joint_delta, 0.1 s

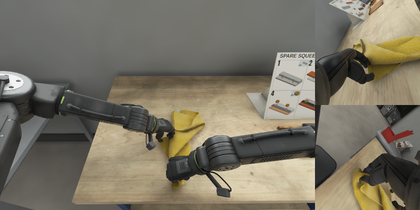R joints 82 53 -111 141 60 -40 -3, 287 -60 912, 10 1 -99, -9 100 0, 0, tips 14 28 105, 20 40 105, 5 39 105, -8 36 47, -18 35 43. L joints 93 27 -117 113 51 -34 48, 439 -31 910, 1 -2 -100, -50 87 -3, 23, tips 13 -24 103, 19 -60 105, 5 -59 104, -8 -34 54, -18 -33 49. Torso joints 748. Base. Head 0 46. Camera 135 0 1419, 70 0 -72, 0 -100 0

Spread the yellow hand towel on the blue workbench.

Rt503533483i494485492m498485490r500500500l500500500 L472500500490469501508496t499501501i500501500m500499501r500500500l500500501 B500500500
